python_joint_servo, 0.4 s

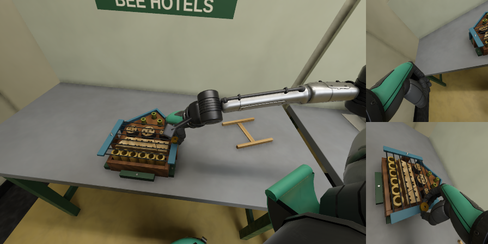R joints 108 75 -117 137 48 -57 64, 411 -188 111, 0 0 -100, 98 21 0, 18, tips 14 28 124, 24 62 125, 6 60 125, -10 43 56, -22 42 51. L joints 89 98 -66 129 88 -70 24, 409 337 272, 0 1 -100, -99 16 0, 0, tips 22 -44 80, 17 -48 125, 6 -43 74, -10 -41 66, -22 -39 60. Torso joints 272. Base. Head -28 39. Camera 117 -41 510, 62 -37 -69, -47 -88 5
right.servo_j([1.885, 1.302, -2.039, 2.395, 0.836, -0.995, 1.114])
right.gripper.move(0.018)
right.move_thumb(0.014, 0.028, 0.124)
right.move_index(0.024, 0.062, 0.125)
right.move_middle(0.006, 0.060, 0.125)
right.move_ring(-0.010, 0.043, 0.056)
right.move_little(-0.022, 0.042, 0.051)
left.servo_j([1.560, 1.708, -1.149, 2.247, 1.527, -1.215, 0.417])
left.gripper.move(0.000)
left.move_thumb(0.022, -0.044, 0.080)
left.move_index(0.017, -0.048, 0.125)
left.move_middle(0.006, -0.043, 0.074)
left.move_ring(-0.010, -0.041, 0.066)
left.move_little(-0.022, -0.039, 0.060)
torso.move(0.272)
base.move(0.000, 0.000, 0.000)
head.move(-0.494, 0.684)

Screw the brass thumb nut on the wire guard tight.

right.servo_j([1.771, 0.926, -1.904, 2.306, 0.902, -1.688, 2.130])
right.gripper.move(0.003)
right.move_thumb(0.017, 0.048, 0.118)
right.move_index(0.022, 0.050, 0.121)
right.move_middle(0.005, 0.051, 0.121)
right.move_little(-0.022, 0.041, 0.051)
left.servo_j([1.620, 1.704, -1.208, 2.244, 1.522, -1.221, 0.415])
left.move_thumb(0.022, -0.045, 0.080)
left.move_middle(0.006, -0.044, 0.075)
left.move_ring(-0.010, -0.041, 0.067)
head.move(-0.493, 0.683)
